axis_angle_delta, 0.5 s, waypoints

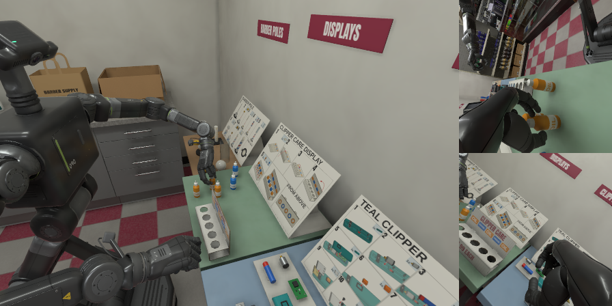R 438 -308 172, 41 23 -88, 78 42 47, 9, tips 18 30 107, 18 64 107, 6 44 74, -10 40 66, -21 39 60. L 499 163 57, 40 -22 -89, 48 88 0, 33, tips 15 -23 124, 24 -71 125, 6 -71 126, -10 -40 66, -21 -39 60. Base. Camera 504 -678 729, 8 84 -54, 100 -9 0

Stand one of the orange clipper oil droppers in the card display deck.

right position: 0.0 0.0 0.0; gripper: 0.9; thumb: 0.0 0.1 0.0; index: 0.0 0.0 0.0; middle: 0.0 0.0 0.0; ring: 0.0 0.0 0.0; little: 0.0 0.0 0.0
left position: 0.0 0.0 0.0; gripper: 2.1; thumb: 0.0 -0.2 0.0; index: 0.0 1.0 0.0; middle: 0.0 0.8 0.0; ring: 0.0 0.0 0.0; little: 0.0 0.0 0.0
base: 0.0 0.0 0.0
